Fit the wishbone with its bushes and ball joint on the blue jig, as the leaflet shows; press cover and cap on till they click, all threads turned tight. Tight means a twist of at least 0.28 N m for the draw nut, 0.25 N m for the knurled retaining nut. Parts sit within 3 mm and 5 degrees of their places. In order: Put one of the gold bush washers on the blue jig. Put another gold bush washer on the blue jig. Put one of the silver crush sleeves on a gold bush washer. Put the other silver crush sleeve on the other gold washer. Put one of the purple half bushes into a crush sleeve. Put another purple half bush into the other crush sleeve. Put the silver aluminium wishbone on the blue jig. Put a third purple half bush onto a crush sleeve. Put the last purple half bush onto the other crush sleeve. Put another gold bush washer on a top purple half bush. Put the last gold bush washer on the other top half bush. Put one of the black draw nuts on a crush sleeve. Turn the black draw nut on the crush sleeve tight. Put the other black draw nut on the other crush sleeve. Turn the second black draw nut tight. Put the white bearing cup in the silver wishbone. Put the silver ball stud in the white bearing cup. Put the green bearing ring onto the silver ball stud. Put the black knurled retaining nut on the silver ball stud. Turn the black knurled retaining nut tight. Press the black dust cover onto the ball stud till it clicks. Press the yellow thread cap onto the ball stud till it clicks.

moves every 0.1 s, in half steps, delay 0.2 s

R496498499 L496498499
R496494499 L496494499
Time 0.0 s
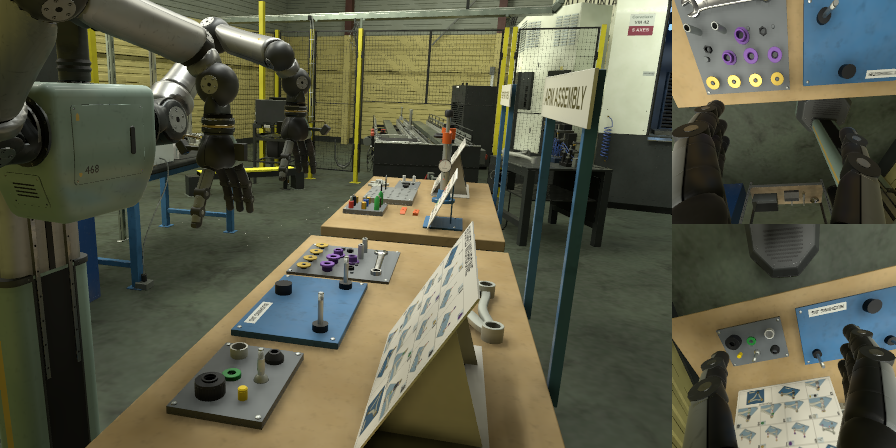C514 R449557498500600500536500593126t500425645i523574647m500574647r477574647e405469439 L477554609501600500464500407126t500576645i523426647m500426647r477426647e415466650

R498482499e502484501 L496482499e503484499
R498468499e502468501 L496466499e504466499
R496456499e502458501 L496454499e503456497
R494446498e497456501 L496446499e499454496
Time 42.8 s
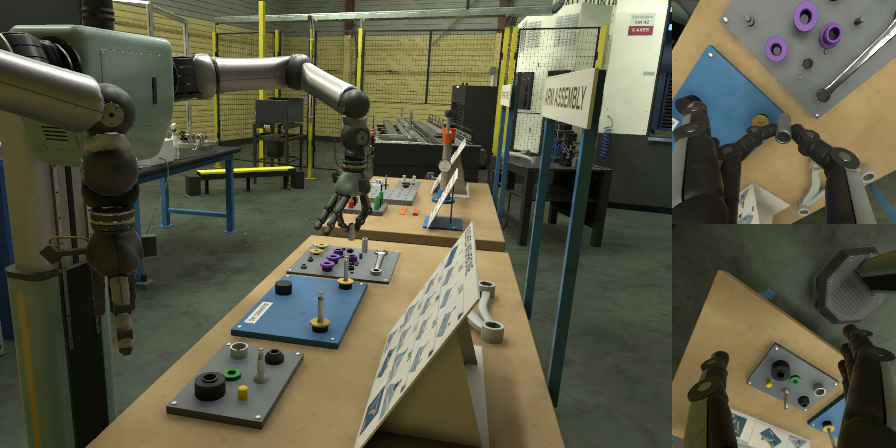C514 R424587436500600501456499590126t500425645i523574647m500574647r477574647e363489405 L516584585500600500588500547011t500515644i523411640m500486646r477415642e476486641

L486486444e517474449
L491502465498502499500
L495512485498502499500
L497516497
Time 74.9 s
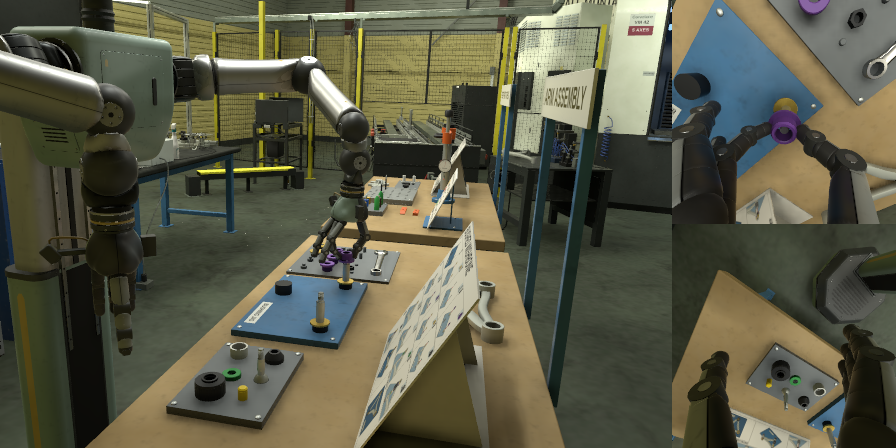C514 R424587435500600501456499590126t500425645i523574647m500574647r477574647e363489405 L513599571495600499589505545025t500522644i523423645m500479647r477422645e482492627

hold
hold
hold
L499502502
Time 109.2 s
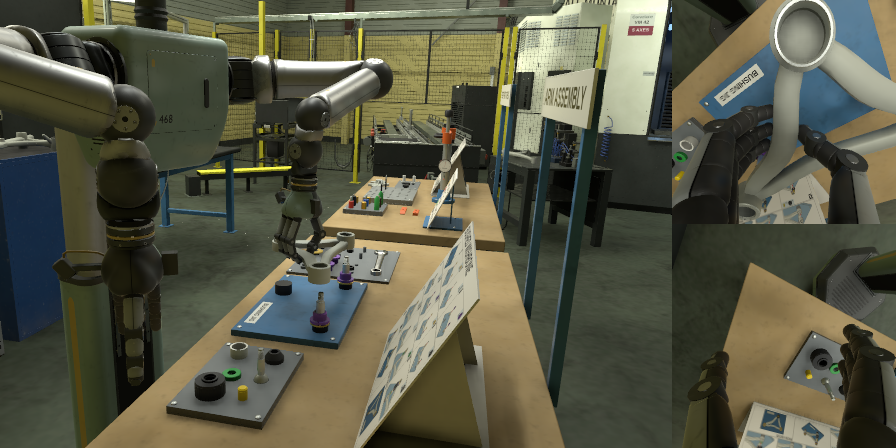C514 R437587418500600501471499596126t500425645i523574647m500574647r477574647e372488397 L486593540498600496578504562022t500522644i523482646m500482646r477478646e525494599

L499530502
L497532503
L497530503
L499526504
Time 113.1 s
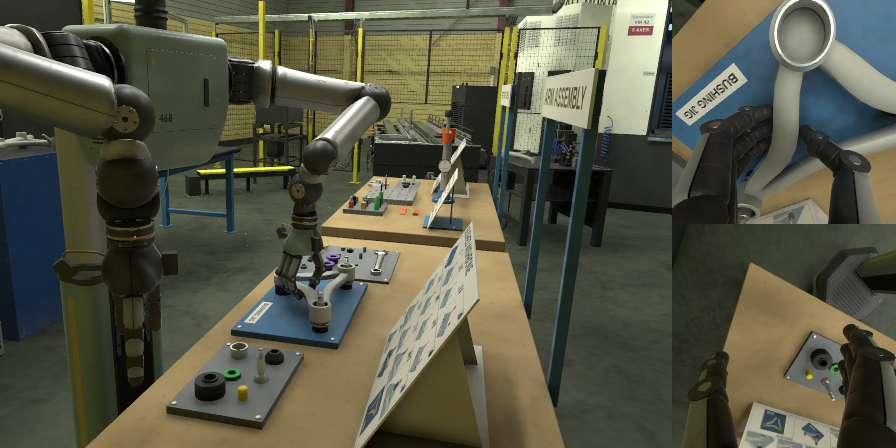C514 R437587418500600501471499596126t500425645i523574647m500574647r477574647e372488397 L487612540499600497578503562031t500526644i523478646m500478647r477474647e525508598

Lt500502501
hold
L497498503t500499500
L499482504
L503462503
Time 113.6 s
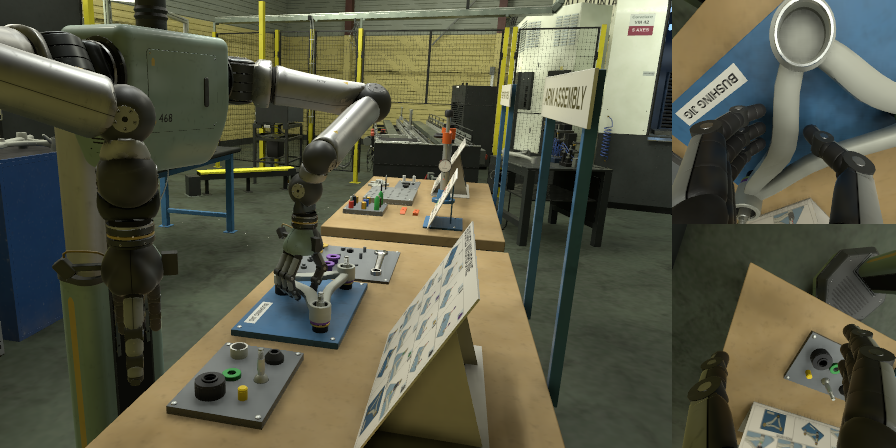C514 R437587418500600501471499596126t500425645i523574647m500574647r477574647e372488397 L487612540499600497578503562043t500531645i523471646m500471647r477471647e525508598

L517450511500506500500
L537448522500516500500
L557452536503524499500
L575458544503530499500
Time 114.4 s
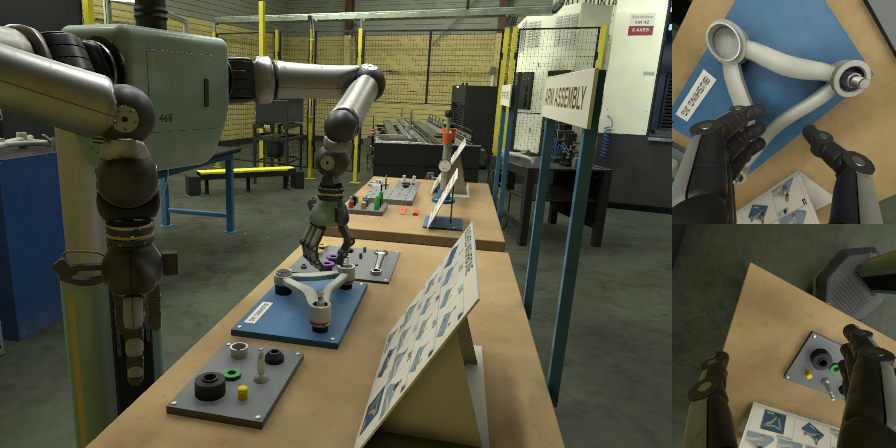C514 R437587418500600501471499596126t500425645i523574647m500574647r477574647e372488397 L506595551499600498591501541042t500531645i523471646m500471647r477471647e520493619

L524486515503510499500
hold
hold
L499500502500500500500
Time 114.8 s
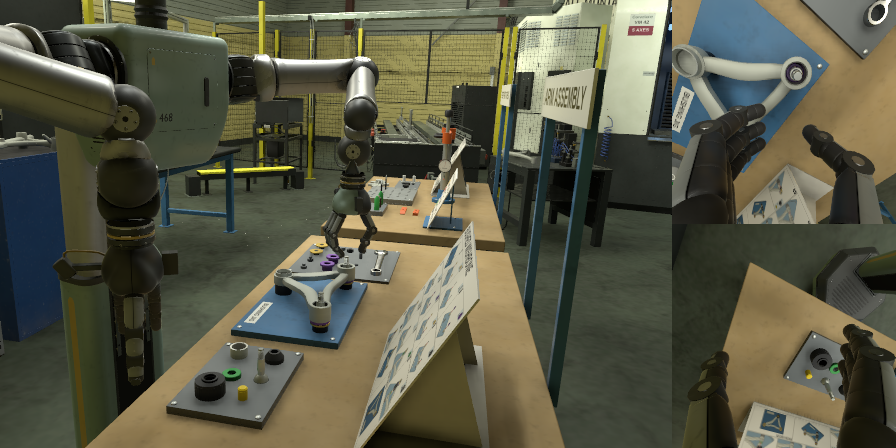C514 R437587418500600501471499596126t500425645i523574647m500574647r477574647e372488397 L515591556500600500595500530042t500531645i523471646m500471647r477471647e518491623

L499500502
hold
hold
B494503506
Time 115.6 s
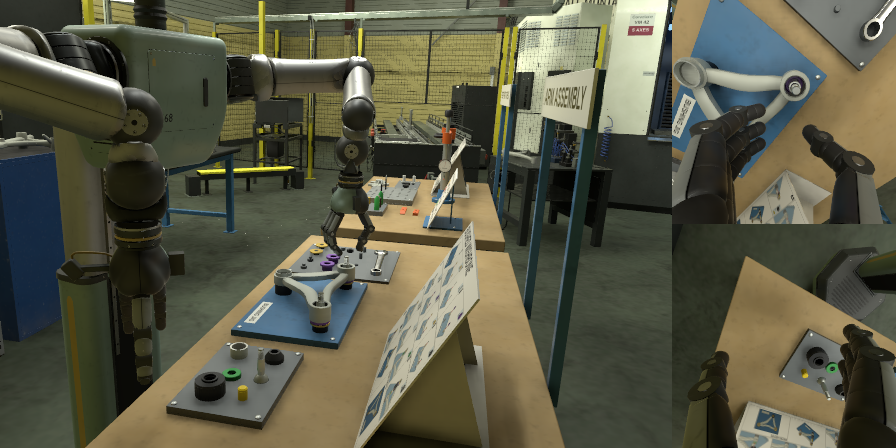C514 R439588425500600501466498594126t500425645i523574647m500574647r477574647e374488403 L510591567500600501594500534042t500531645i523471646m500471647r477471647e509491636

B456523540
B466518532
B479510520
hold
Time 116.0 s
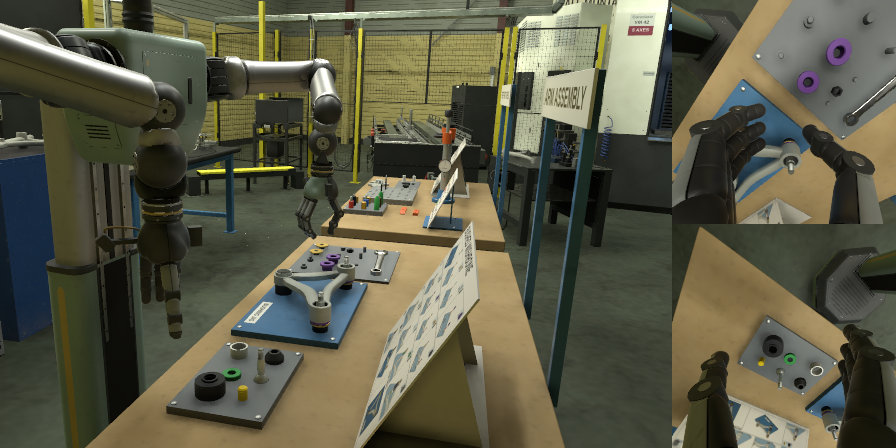C514 R438586451500600500455500589126t500425645i523574647m500574647r477574647e379488418 L492591600500600499589500545042t500531645i523471646m500471647r477471647e486491665

hold
hold
hold
hold
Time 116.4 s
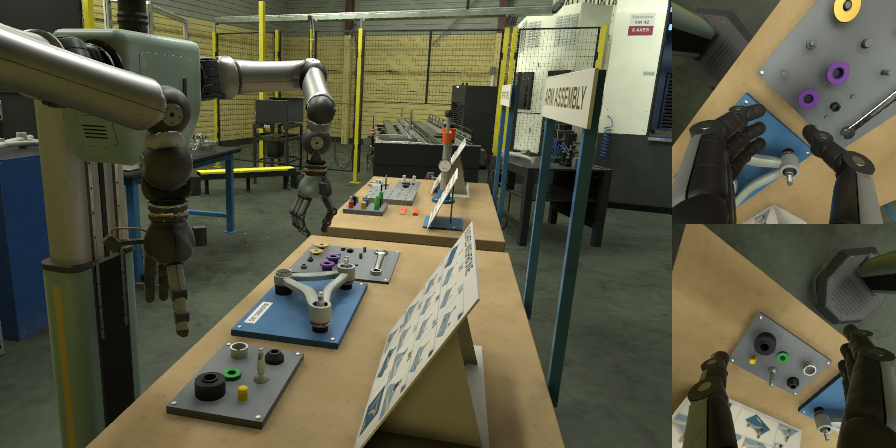C514 R440588450499600501454499589126t500425645i523574647m500574647r477574647e380488419 L492591600500600500589500546042t500531645i523471646m500471647r477471647e483491667

hold
hold
hold
hold
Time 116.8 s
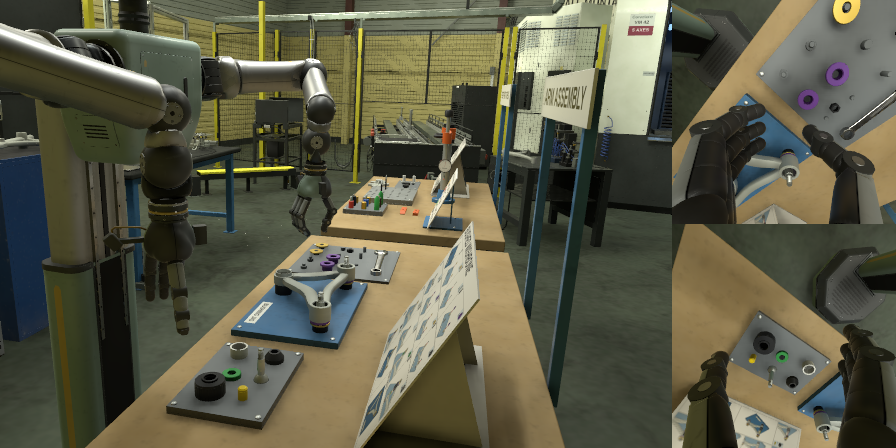C514 R439587452500600500454500589126t500425645i523574647m500574647r477574647e379488420 L491591601500600500589500546042t500531645i523471646m500471647r477471647e483491668

hold
Lt500501500i500498501m500499500r500498500
Lt500510503i500483503m500490502r500483502
Lt500526504i500457500m500474503r500460501
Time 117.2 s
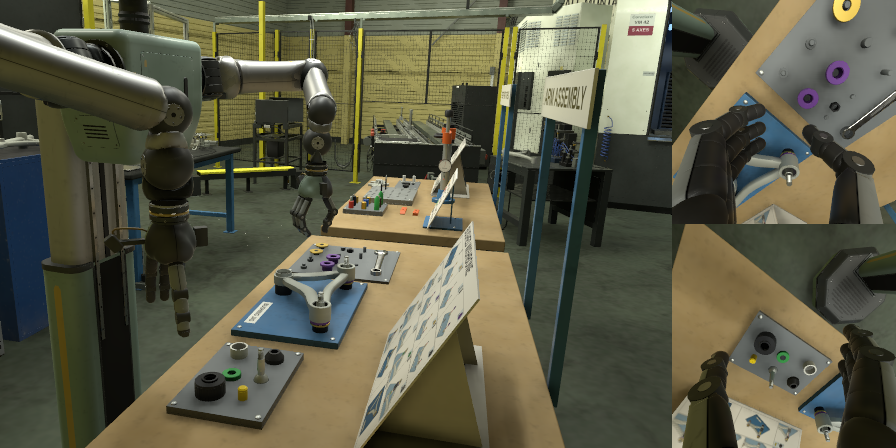C514 R439587451500600501454499589126t500425645i523574647m500574647r477574647e379488419 L492591601500600500589500546042t500531645i523470646m500471647r477471647e483491668

Lt500537502i500442490m500463501r500438487
Lt500534498i500451485m500466497r500445481
Lt500524496i500468483r500466482
Lt500513496i500484488r500485489
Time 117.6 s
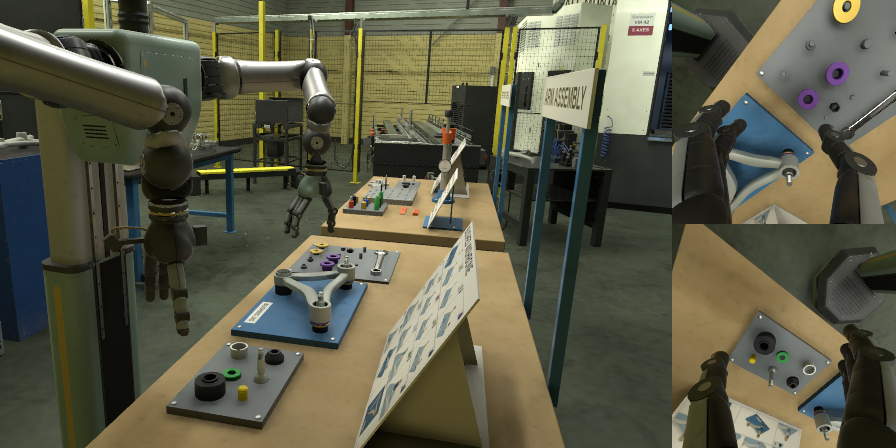C514 R439587451500600501454499589126t500425645i523574647m500574647r477574647e379488419 L491591601500600500589500546109t500563649i523414641m500436649r477413640e483491668

Li500492493m500496499
Li500496496r500497498
L502504505t500499499i500495496m500504500r500496496
L515520512t500495499m500508500
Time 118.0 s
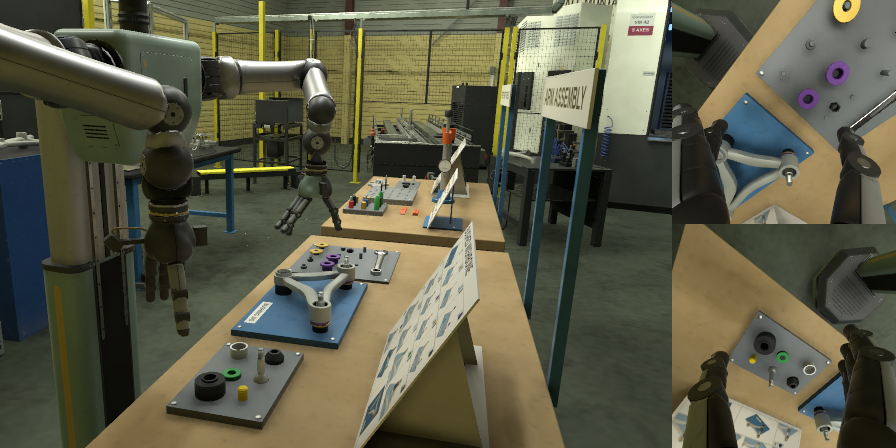C514 R439587451500600501454499589126t500425645i523574647m500574647r477574647e379488419 L491591601500600500589500546126t500574645i523402633m500426646r477401632e483491668

L529538519t500492500m500510500
L542554526t500490500m500510500
L545562527t500490500m500510500
L534560523t500491500m500511500
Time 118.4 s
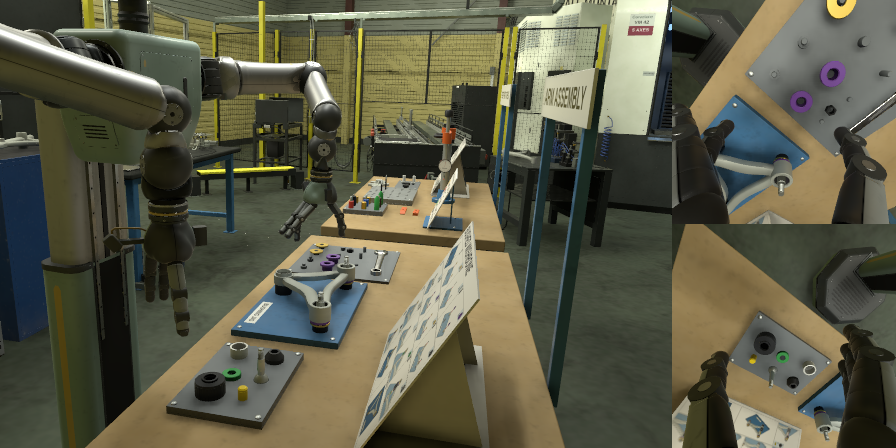C514 R439587451500600501454499589126t500425645i523574647m500574647r477574647e379488419 L498599604500600500589500546112t500567645i523399631m500437647r477398629e483494668

L520550516t500493500m500511500
L508540507t500494500m500511500
L501530503t500494499m500511500
L499516502t500493499m500512500
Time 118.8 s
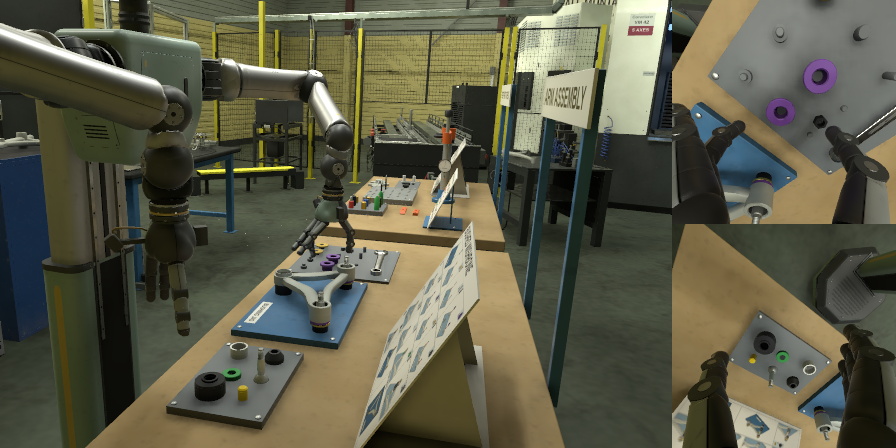C514 R439587451500600501454499589126t500425645i523574647m500574647r477574647e379488419 L503611608499600500589501546089t500557646i523399630m500450647r477397629e484500667

L499506502t500492499m500511500e505498493
Lt500491500m500505500
Lt500491500m500504500
Lt500490500
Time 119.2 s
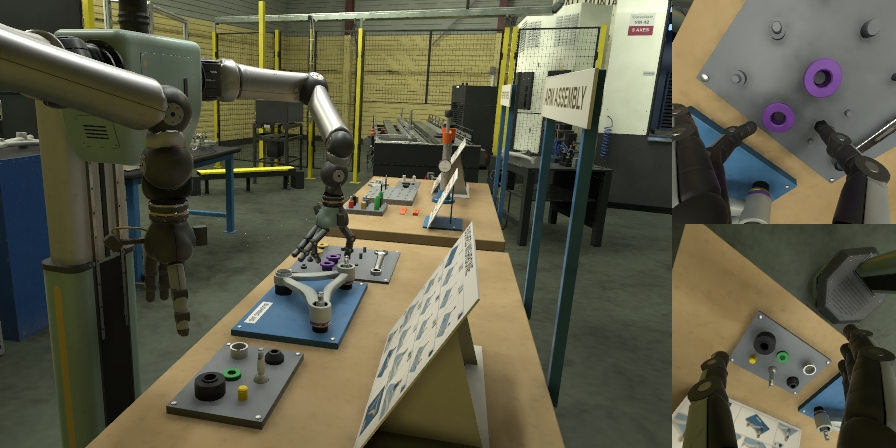C514 R439587451500600501454499589126t500425645i523574647m500574647r477574647e379488419 L504613608500600500589500546069t500549645i523399630m500462647r477397629e484500666

Lt500491500
Lt500498500i500499499m500508499r500500501
Lt500484497i500501501m500529492r500503503
Lt500498500i500499499m500499500r500500501
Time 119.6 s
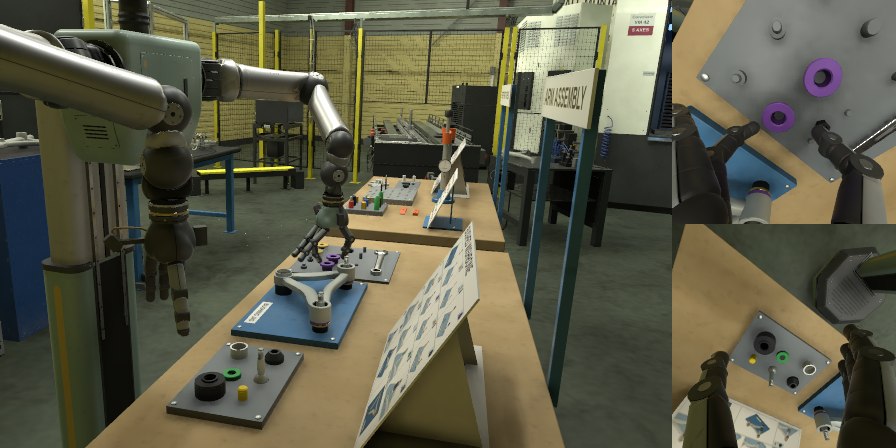C514 R439587451500600501454499589126t500425645i523574647m500574647r477574647e379488419 L504613608500600500589500546057t500540645i523399630m500466646r477397629e484500666

Lt500498500i500498498
Lm500485503
hold
Lr500498498
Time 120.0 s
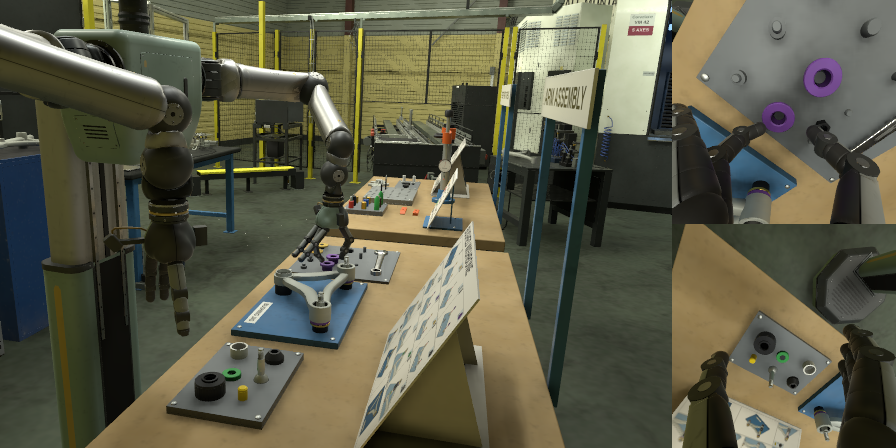C514 R439587451500600501454499589126t500425645i523574647m500574647r477574647e379488419 L504613608500600500589500546051t500536645i523399631m500467646r477399630e484500666

Li500497497r500498498
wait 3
L489508502
L482518504
L483522505
L492518504
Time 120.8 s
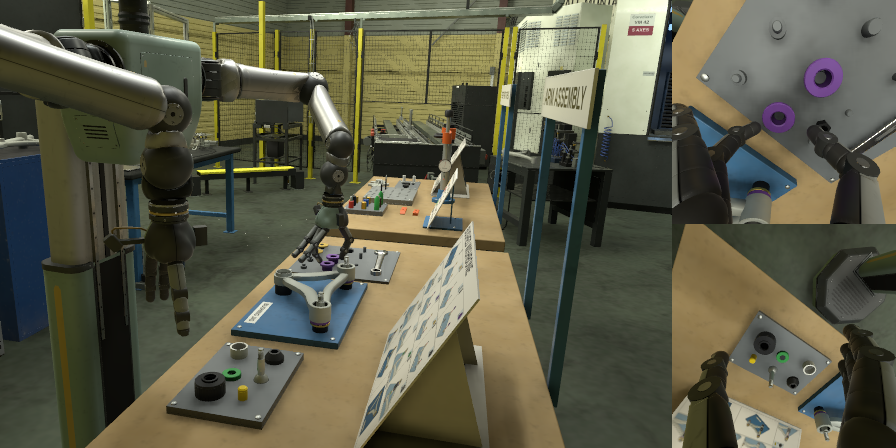C514 R439587451500600501454499589126t500425645i523574647m500574647r477574647e379488419 L502614608500600500589500546053t500536645i523399631m500466646r477399631e484501667

L497512501
hold
L497498501
Lt500499500i500498498m500501500r500498498
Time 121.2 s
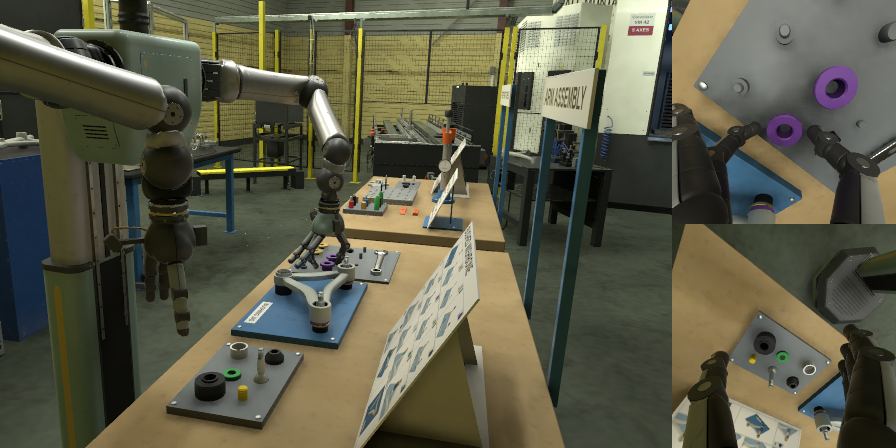C514 R439587451500600501454499589126t500425645i523574647m500574647r477574647e379488419 L501618608500600500589500546053t500536645i523399631m500466646r477399631e484503666

L497498501t500495500m500505500
Lt500492500m500508500
Lt500496500m500503500
Lt500496499i500499499m500506499r500499499
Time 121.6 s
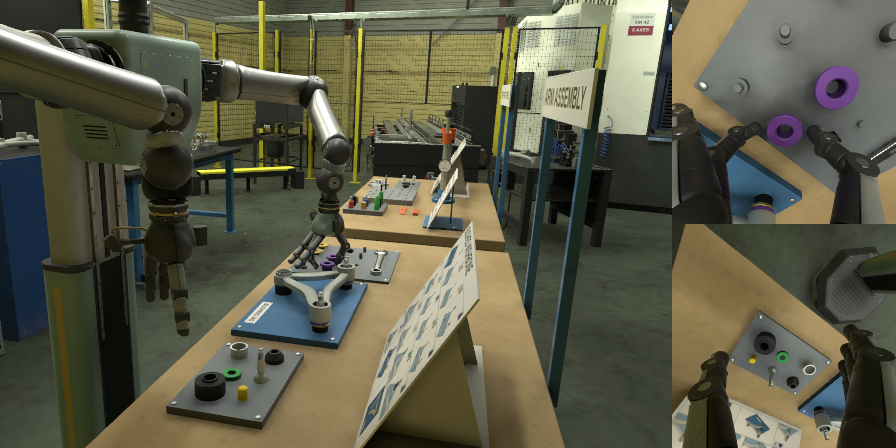C514 R439587451500600501454499589126t500425645i523574647m500574647r477574647e379488419 L501618608500600500589500546049t500534645i523400631m500468646r477400631e484503666

Lt500499500i500497498m500501500r500497498
Lt500496500m500504500
Lm500504501
Lt500501500m500501500
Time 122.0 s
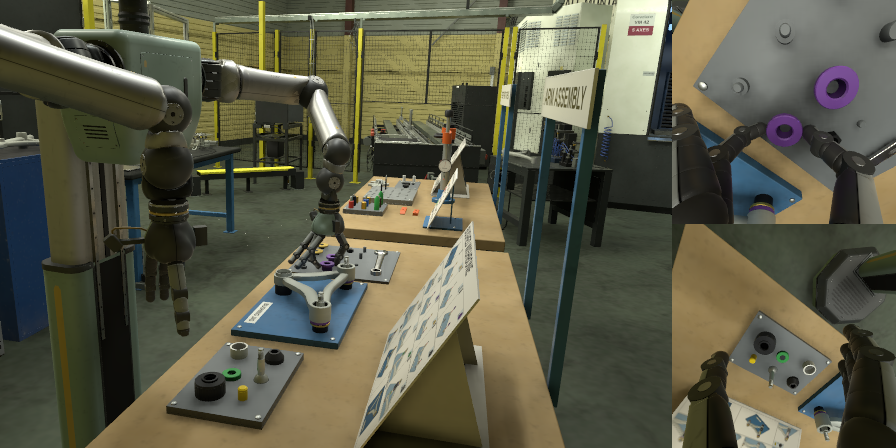C514 R439587451500600501454499589126t500425645i523574647m500574647r477574647e379488419 L501618608500600500589500546040t500530645i523399631m500473646r477399631e484503666

Lt500498500i500501501m500505499r500501501
Lt500494499i500506505m500510497r500506505
Lt500491498m500513496
Lt500491498i500506505r500506505
Lt500490497i500506505m500513496r500506505
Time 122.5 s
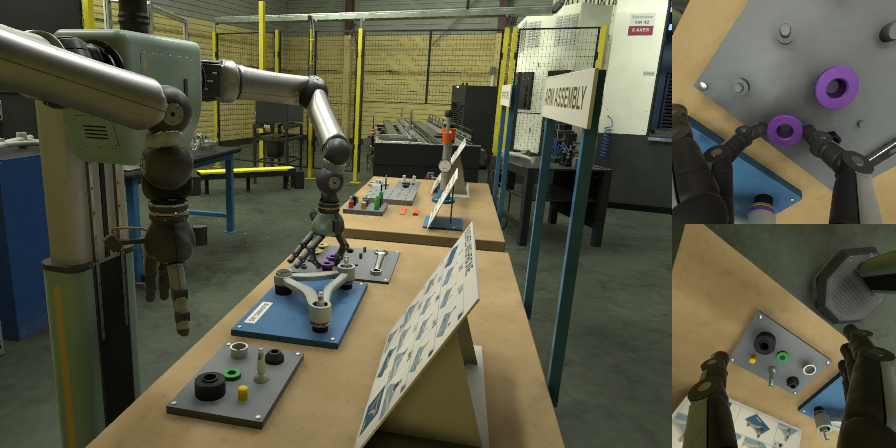C514 R439587451500600501454499589126t500425645i523574647m500574647r477574647e379488419 L501618608500600500589500546037t500529645i523401632m500475646r477401632e484503666

Li500507505r500507505
Lt500490498i500507505r500507505
Li500506504r500506504
L497496501i500506504r500506504
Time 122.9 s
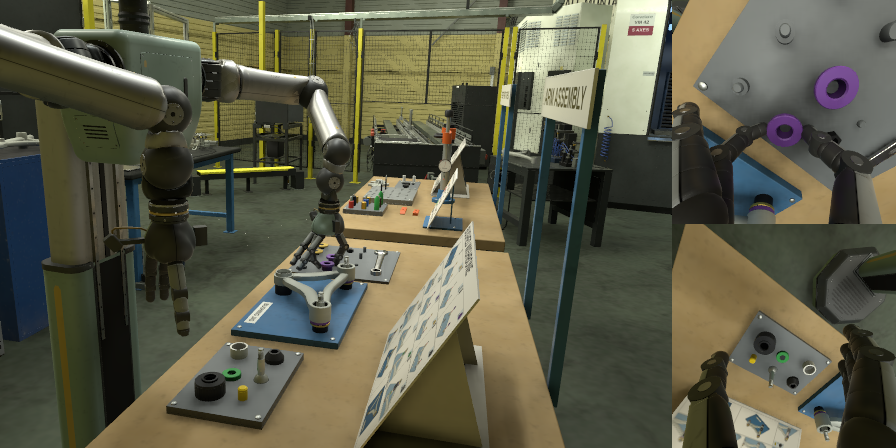C514 R439587451500600501454499589126t500425645i523574647m500574647r477574647e379488419 L501618608500600500589500546036t500528644i523408638m500475646r477408638e484503666

L497478501
L501456498
L504438489
L507430475
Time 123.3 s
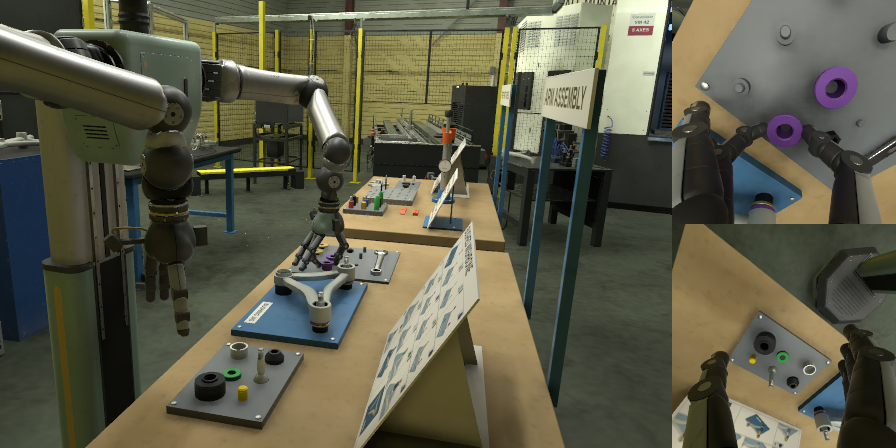C514 R439587451500600501454499589126t500425645i523574647m500574647r477574647e379488419 L501615608500600500589500547036t500528645i523415642m500475646r477414642e483501668

L515438452e523468466
L525448430e538468437
L529452421e539476427
L530452417e536480426
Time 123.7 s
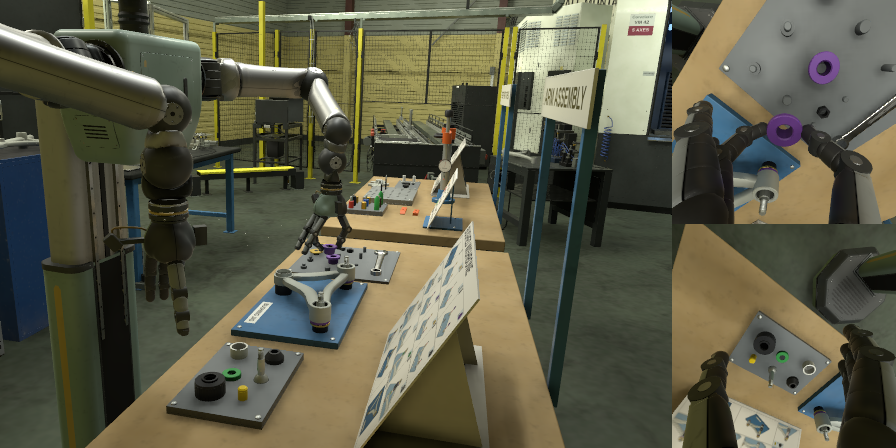C514 R439587451500600501454500589126t500425645i523574647m500574647r477574647e379488419 L504601600500600500589500546036t500528645i523415643m500475646r477415642e487494661

L529452419501500498500e531478426
L529454421e527478425
L525458426e522476427
L524462434e516462427
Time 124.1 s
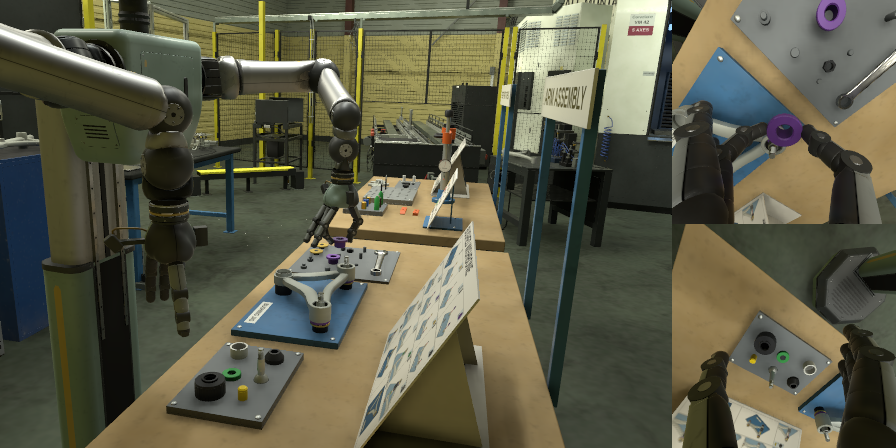C514 R439588451500600501454499589126t500425645i523574647m500574647r477574647e379488419 L510591582500600500589500546036t500528645i523415643m500475646r477415642e494489645

L518478451e510468444
L511494470
L505508487
L501514498
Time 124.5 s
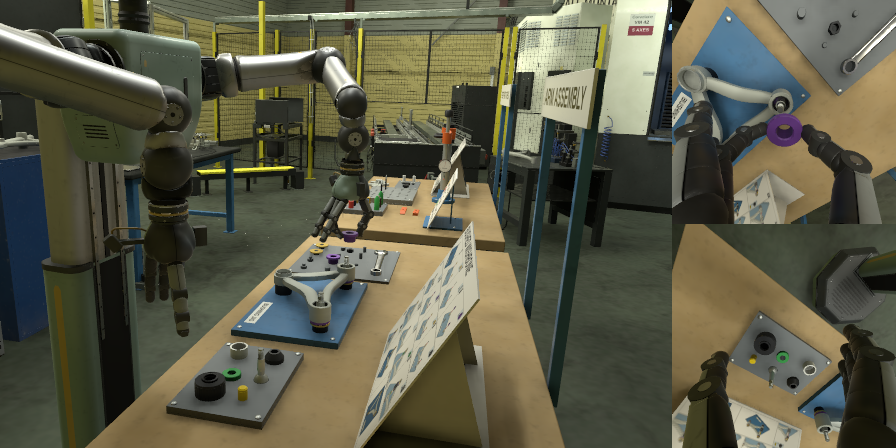C514 R439588451500600501454499589126t500425645i523574647m500574647r477574647e379488419 L514585569500600500589500546036t500528645i523415643m500475646r477415642e496484634

L499512504
hold
L497500501
hold
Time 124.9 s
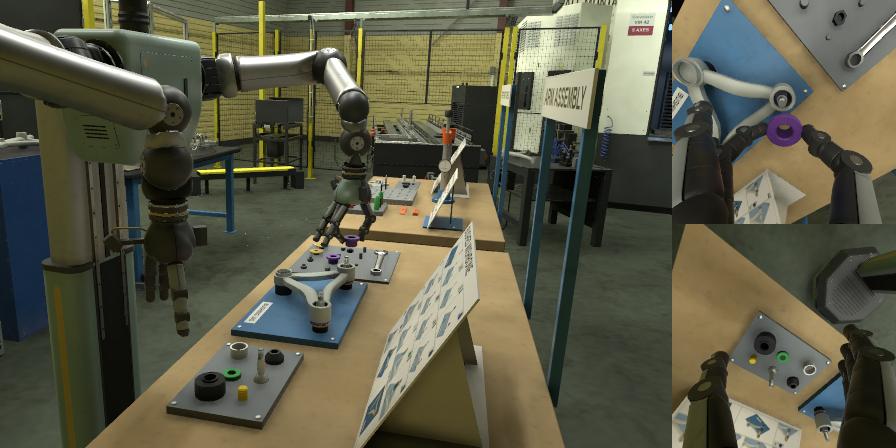C514 R439587451500600501454499589126t500425645i523574647m500574647r477574647e379488419 L515588568500600500589500546036t500528645i523415643m500475646r477415642e497485632

hold
hold
hold
hold
L499498504
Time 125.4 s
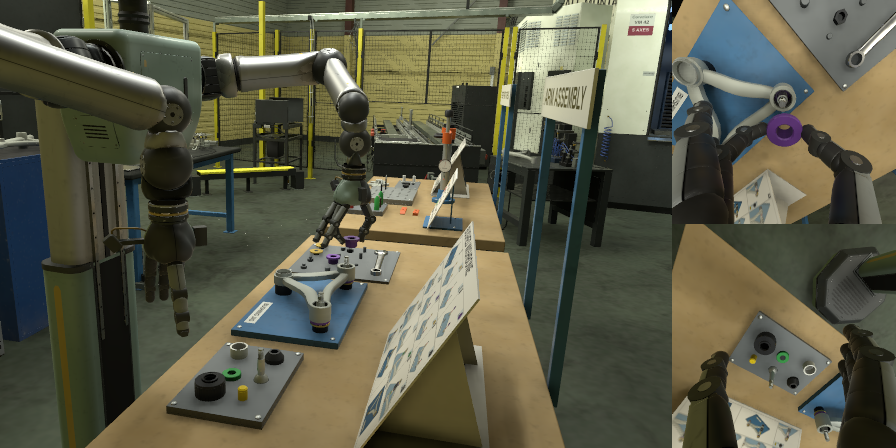C514 R439587451500600501454499589126t500425645i523574647m500574647r477574647e379488419 L515588568500600500589500546036t500528645i523415643m500475646r477415642e497485632

hold
L499498504
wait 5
L493514508
L486530514
L486536516
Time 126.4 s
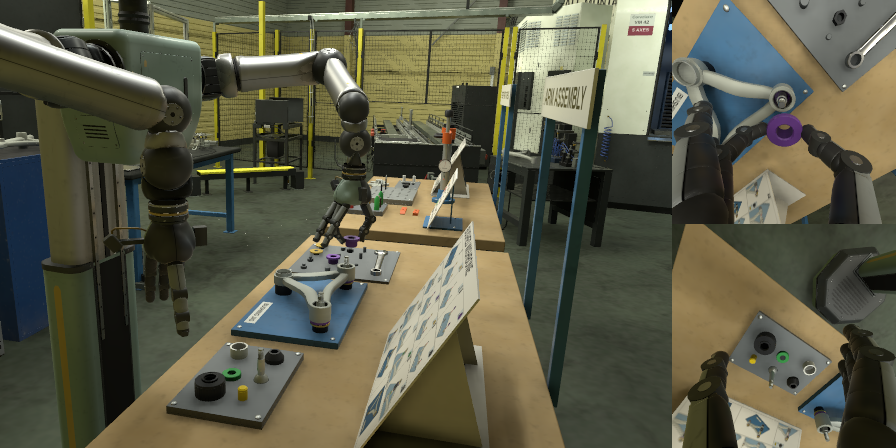C514 R439587451500600501454499589126t500425645i523574647m500574647r477574647e379488419 L515589568500600500589500546036t500528645i523415643m500475646r477415642e497486633

L490534511
L493532508
L496526505
L497516501
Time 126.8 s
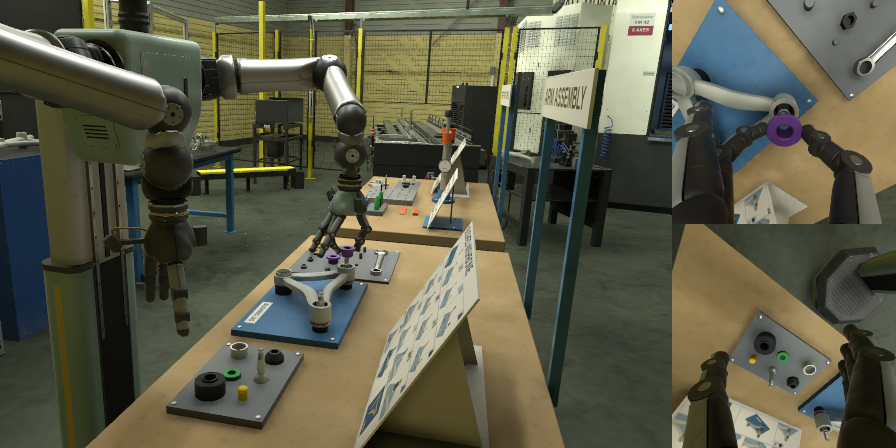C514 R439587451500600501454499589126t500425645i523574647m500574647r477574647e379488419 L513597570500600500589500546036t500528645i523415643m500475646r477415642e497491634

hold
L497500501
hold
hold
hold
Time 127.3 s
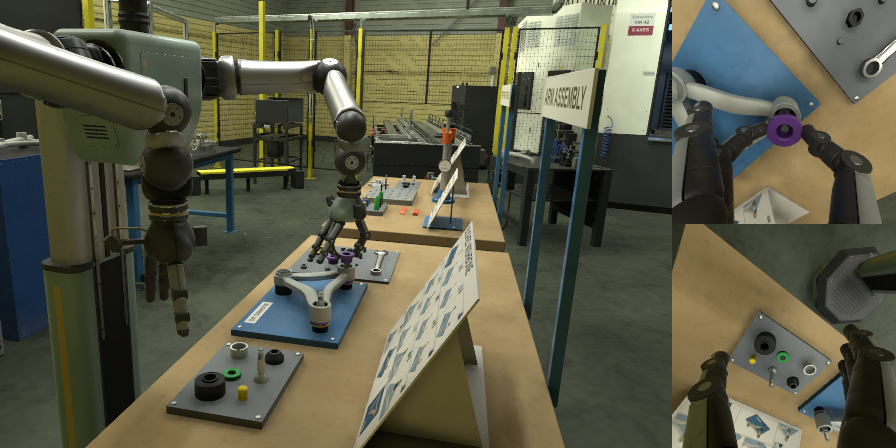C514 R439587451500600501454499589126t500425645i523574647m500574647r477574647e379488419 L512599570500600500589500546036t500528645i523415643m500475646r477415642e497492634

L499502504
L499506504
L499508502
L499506502
L499506502
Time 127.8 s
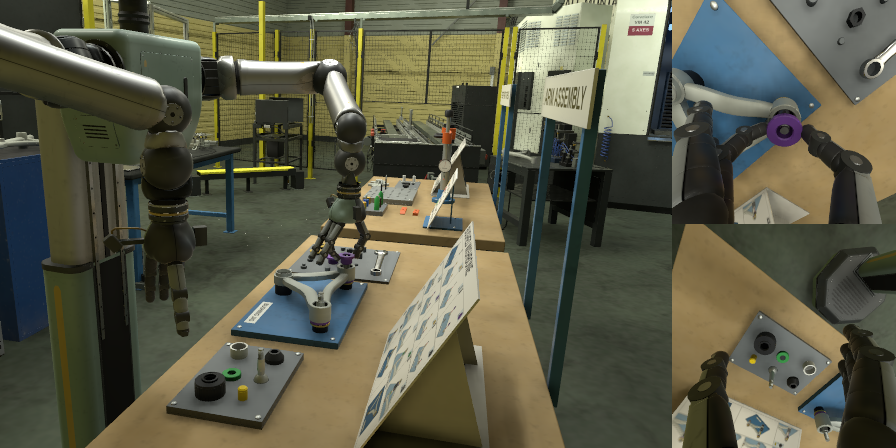C514 R439587451500600501454499589126t500425645i523574647m500574647r477574647e379488419 L512600570500600500589500546036t500528645i523415643m500475646r477415642e497493633

L497508501
L497508503
L499508504
L499504502
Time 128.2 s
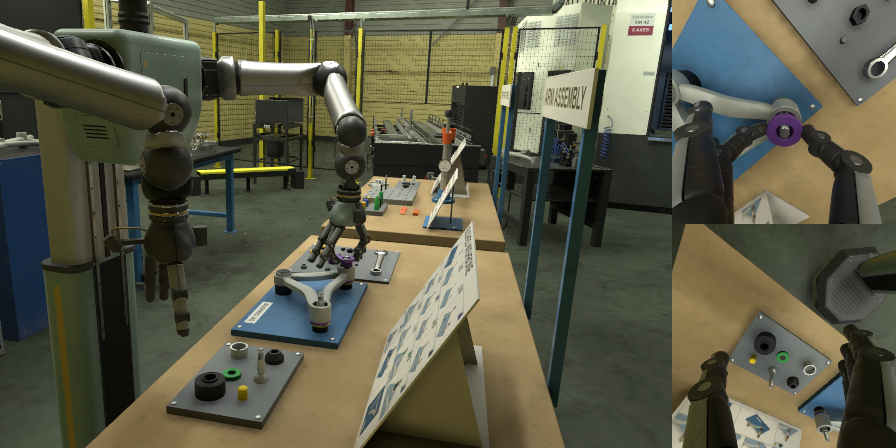C514 R439587451500600501454499589126t500425645i523574647m500574647r477574647e379488419 L512602570500600500589500546036t500528645i523415643m500475646r477415642e497494633

L497502501
hold
hold
hold
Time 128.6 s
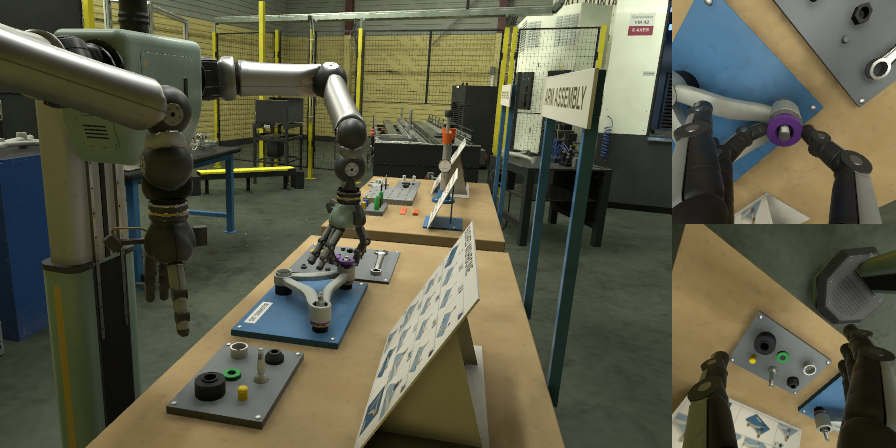C514 R439587451500600501454499589126t500425645i523574647m500574647r477574647e379488419 L512603570500600500589500546036t500528645i523415643m500475646r477415642e497495633

L499506502
L499514502t500493498m500510498
Lt500498499m500503499
Lt500501500m500499500
hold
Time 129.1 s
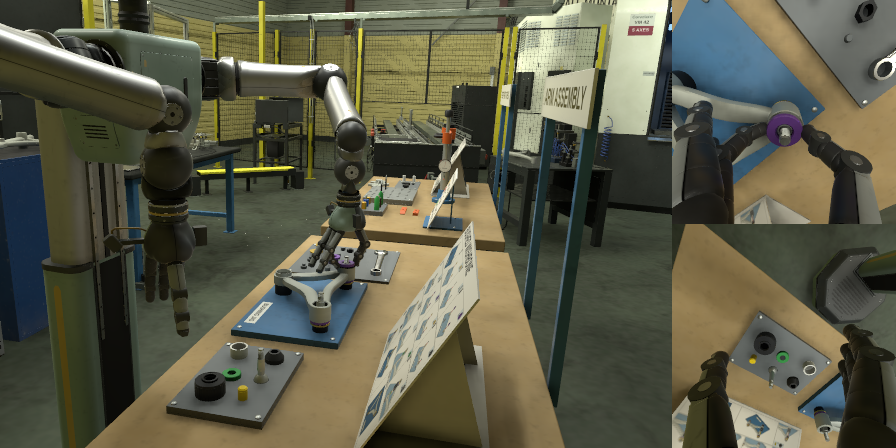C514 R439587451500600501454499589126t500425645i523574647m500574647r477574647e379488419 L513605570500600500589500546036t500528645i523415643m500474646r477415642e497496633

Lt500501500
Lt500501500m500499500
Lt500503500m500497500
Lt500505500i500494496m500495500r500494496
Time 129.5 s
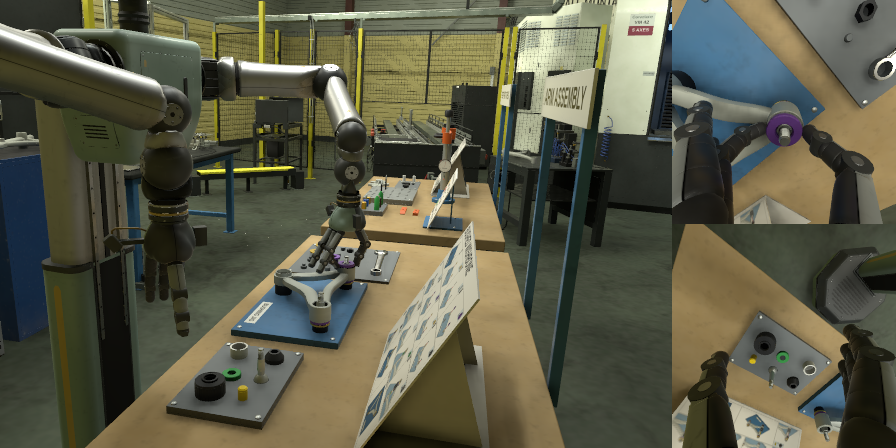C514 R439587451500600501454499589126t500425645i523574647m500574647r477574647e379488419 L512605570500600500589500546040t500530645i523415643m500473646r477415642e497496633

Lt500506500i500491494m500495500r500490494
Lt500503500i500491493m500497500r500487491
L499496504t500501500i500491493r500489491
L499480504i500490492r500493494
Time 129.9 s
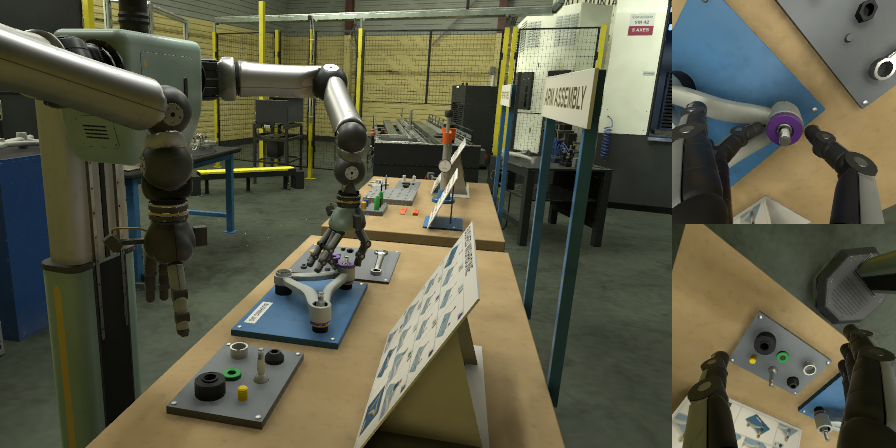C514 R439587451500600501454499589126t500425645i523574647m500574647r477574647e379488419 L512605570500600500589500546049t500535645i523408638m500468646r477406636e497496633

L497462508t500502500m500498500r500494494
L496462524i500495496m500497500
L491474542500498500500e491476535
L488492564e486490550
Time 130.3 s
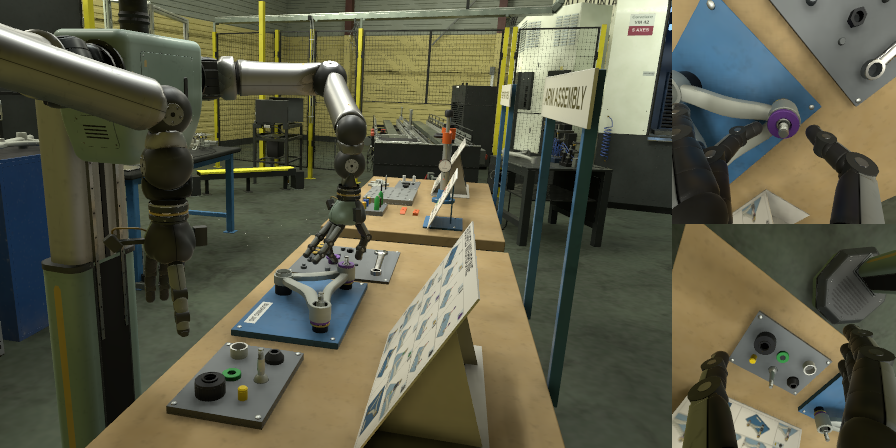C514 R439587451500600501454499589126t500425645i523574647m500574647r477574647e379488419 L512599572500600500589500546051t500535645i523398630m500466646r477402633e497492636

L486508584500498500500e479504569
L484520596499496502500e473506580
L484518596e468508576
L484520596500498500500e464512574
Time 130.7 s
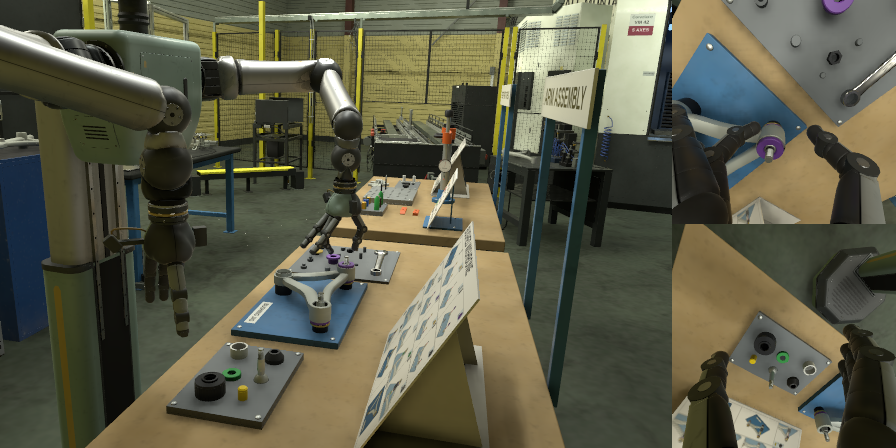C514 R439587451500600501454499589126t500425645i523574647m500574647r477574647e379488419 L510600589500600500588500548053t500536645i523398629m500465646r477402633e492491651

L482520598500498500500
L482518596500498500500e452522580
L483520594500498500500e448526573
L486520584500498500500
